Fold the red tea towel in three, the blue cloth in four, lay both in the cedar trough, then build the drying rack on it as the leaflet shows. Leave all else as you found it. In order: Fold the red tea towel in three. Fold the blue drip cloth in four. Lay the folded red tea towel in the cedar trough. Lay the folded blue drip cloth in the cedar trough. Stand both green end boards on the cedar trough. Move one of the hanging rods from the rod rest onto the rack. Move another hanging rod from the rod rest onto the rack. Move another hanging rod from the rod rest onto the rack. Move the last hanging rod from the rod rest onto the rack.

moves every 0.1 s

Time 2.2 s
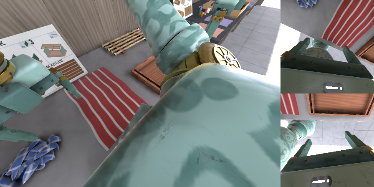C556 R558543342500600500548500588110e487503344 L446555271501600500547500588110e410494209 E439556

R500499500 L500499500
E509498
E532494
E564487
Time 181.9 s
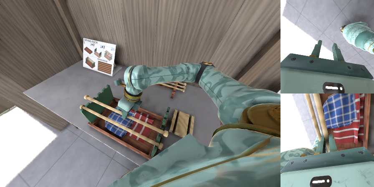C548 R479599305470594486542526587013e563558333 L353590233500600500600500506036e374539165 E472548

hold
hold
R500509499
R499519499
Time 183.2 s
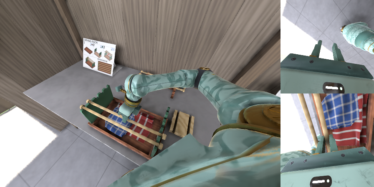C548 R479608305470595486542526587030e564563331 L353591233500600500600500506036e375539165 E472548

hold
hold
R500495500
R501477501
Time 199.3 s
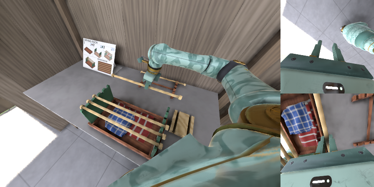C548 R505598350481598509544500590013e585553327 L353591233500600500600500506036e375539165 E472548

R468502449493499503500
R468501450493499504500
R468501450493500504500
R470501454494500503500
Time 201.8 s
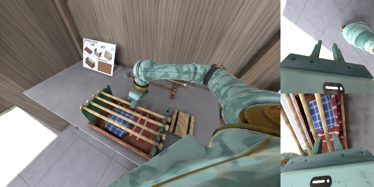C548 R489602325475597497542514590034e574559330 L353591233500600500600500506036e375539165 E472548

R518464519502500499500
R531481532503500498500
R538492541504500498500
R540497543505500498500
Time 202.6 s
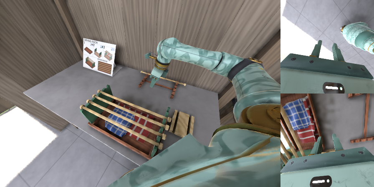C548 R518593356481598508543501590034e593549323 L353591233500600500600500506036e375539165 E472548

R540497543506500497500
R539497543506500497500
R539497542505501497500
R539497542505501497500
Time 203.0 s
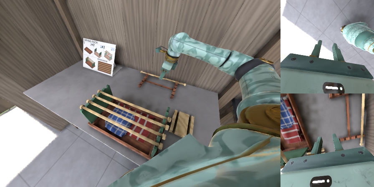C548 R534592374485598515543493590034e597547320 L353591233500600500600500506036e375539165 E472548

R539497543506501497500
R539497543506500498500
R539497542506500498500
R539497543506500497500
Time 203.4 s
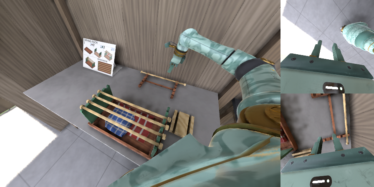C548 R551592392487597522543485589034e598547320 L353591233500600500600500506036e375539165 E472548

R538498543506501497500
R537502542506501497500
R534515537508501496500
R528530531510500495497
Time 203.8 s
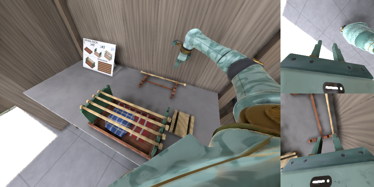C548 R566596408492595530542475587034e593549323 L353591233500600500600500506036e375539164 E472548

R519542522512500494500
R511549514513501494500
R506553508513501494500
R505554507514500494497
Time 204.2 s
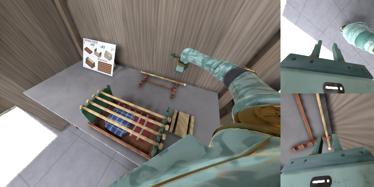C548 R571616414500589546540458581028e593557321 L353591233500600500600500506036e375539165 E472548

R504554507514500494500
R503550506513500495500
R501532503508500497500
R498512500
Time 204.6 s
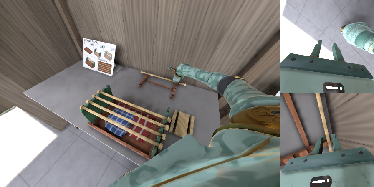C548 R572633416505581558537445575028e591565319 L353591233500600500600500506036e375539164 E472548

hold
hold
hold
hold
R500500500
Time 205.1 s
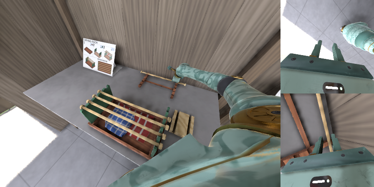C548 R572633416505581558537444574028e591566319 L353591233500600500600500506036e375539165 E472548

hold
hold
R499499500
hold
hold
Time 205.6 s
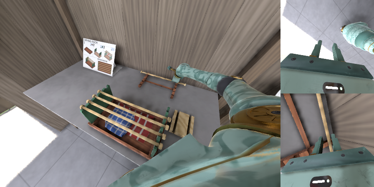C548 R572633416505581558537444574028e590566319 L353591233500600500600500506036e375539165 E472548

R506513508501501500500
R511526515
R511530517500501499500
R509523514
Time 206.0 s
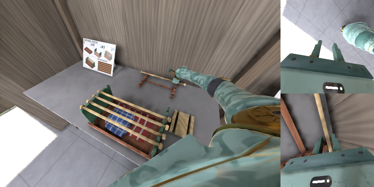C548 R575642421506581558537444574028e580570322 L353591233500600500600500506036e374539164 E472548

R505512508
hold
hold
R501499499500500500472
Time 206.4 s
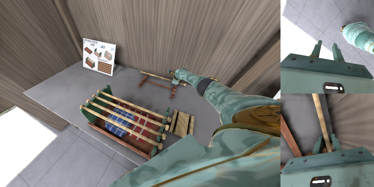C548 R576645423507581558537444574028e573572325 L353591233500600500600500506036e375539165 E472548

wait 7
R501498500
hold
hold
hold
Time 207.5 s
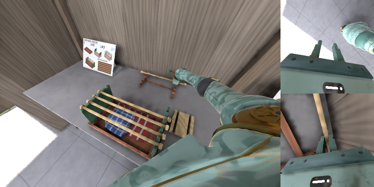C548 R576645423506581558537444574013e573572325 L353591233500600500600500506036e375539165 E472548

R497487493
R493474485e546484488
R491461481498500502500
R490453481494500504500
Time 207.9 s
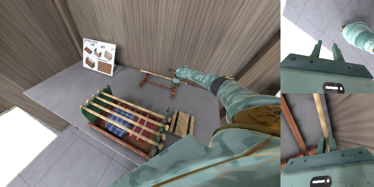C548 R574636419507581558538444574013e587566321 L353590233500600500600500506036e374539165 E472548

R490447485490500505500
R491445489488499506500
R492444491487499507500
R492444490486499508500
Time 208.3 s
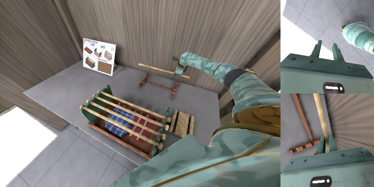C548 R571615413500589545541459581013e594556321 L353591233500600500600500506036e375539165 E472548

R488446484487500507500
R483451477488500507500
R477464466489499506500
R472478458490499505500
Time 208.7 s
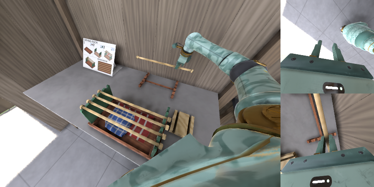C548 R564596404492595530544477587013e596549321 L353591233500600500600500506036e375539164 E472548

R469492453491499504500
R467499451491500504500
R467502450491500505500
R467502450491499505500
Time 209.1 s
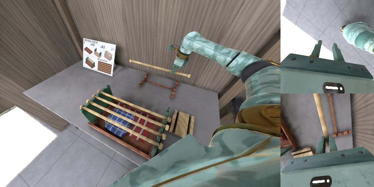C548 R551595384487597519545489589013e602547317 L353591233500600500600500506036e375539165 E472548

R468502450491499505500
R467503450491499504500
R467502450492500504500
R467502450492500505500
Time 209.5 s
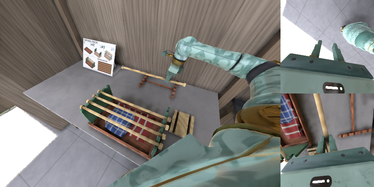C548 R538596364481598508544501590013e604547314 L353591233500600500600500506036e375539165 E472548

R467502450491499505500
R467502450491499504500e497500503
R467502450492499504500
R467501450492499505500
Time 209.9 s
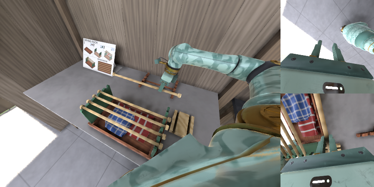C548 R525598344476597497544513589013e603547315 L353591233500600500600500506036e375539165 E472548

R467501449491499505500
R468501451491500504500
R478501466494500503500
R490499485
